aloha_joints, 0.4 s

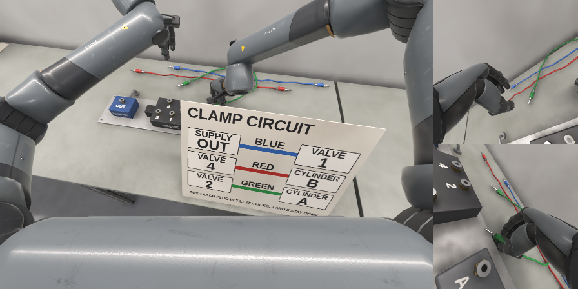R joints 105 35 -123 87 -114 25 -106, 589 -9 23, 3 -2 -100, 92 40 1, 18, tips 17 30 123, 25 65 124, 6 66 124, -13 40 66. L joints 52 50 -44 103 42 -78 47, 668 162 186, 3 4 -100, -100 10 -3, 29, tips 16 -24 124, 26 -69 125, 6 -69 125, -13 -40 67. Torso joints 683. Base. Head 0 62. Camera 115 0 559, 47 0 -88, 0 -100 0
[0.906, 0.873, -0.763, 1.792, 0.740, -1.363, 0.823, 0.30, 0.016, -0.024, 0.124, 0.026, -0.069, 0.125, 0.006, -0.069, 0.125, -0.013, -0.040, 0.067, 1.837, 0.606, -2.152, 1.514, -1.981, 0.434, -1.848, 0.19, 0.017, 0.030, 0.123, 0.025, 0.065, 0.124, 0.006, 0.066, 0.124, -0.013, 0.040, 0.066, 0.683, 0.000, 0.000, 0.000, 0.000, 1.081]

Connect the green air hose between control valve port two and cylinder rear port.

[0.905, 0.873, -0.763, 1.793, 0.740, -1.363, 0.823, 0.30, 0.016, -0.024, 0.124, 0.025, -0.069, 0.125, 0.006, -0.069, 0.125, -0.013, -0.040, 0.066, 1.819, 0.596, -2.147, 1.504, -2.009, 0.437, -1.826, 0.24, 0.017, 0.026, 0.124, 0.025, 0.066, 0.125, 0.006, 0.066, 0.125, -0.013, 0.040, 0.067, 0.683, 0.000, 0.000, 0.000, 0.000, 1.080]
